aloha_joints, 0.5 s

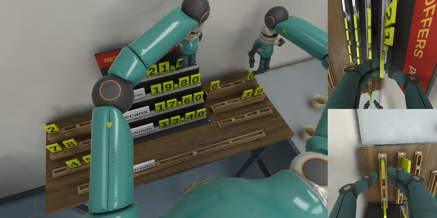R joints 106 83 -73 77 -80 94 19, 564 -422 132, -1 0 -100, -100 1 1, 21, tips 0 -20 146, 12 19 147, -12 18 146. L joints 140 22 -78 55 -83 94 62, 581 -96 270, 28 0 -96, 96 -2 28, 3, tips 0 10 145, 12 -11 146, -12 -10 146. Torso joints 389. Base. Camera 56 124 803, 54 -14 -83, -31 -95 -4
[2.441, 0.388, -1.362, 0.962, -1.457, 1.641, 1.088, 0.02, 0.000, 0.010, 0.145, 0.012, -0.011, 0.146, -0.012, -0.010, 0.146, 1.857, 1.454, -1.276, 1.347, -1.405, 1.638, 0.340, 0.17, 0.000, -0.020, 0.146, 0.012, 0.019, 0.147, -0.012, 0.018, 0.146, 0.389, 0.000, 0.000, 0.000]

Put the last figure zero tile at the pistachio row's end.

[2.419, 0.372, -1.363, 0.917, -1.459, 1.626, 1.029, 0.00, 0.000, -0.003, 0.139, 0.012, 0.000, 0.141, -0.012, 0.002, 0.141, 1.850, 1.468, -1.342, 1.387, -1.390, 1.561, 0.344, 0.03, 0.000, -0.010, 0.146, 0.012, 0.009, 0.147, -0.012, 0.010, 0.147, 0.388, 0.000, 0.000, 0.000]
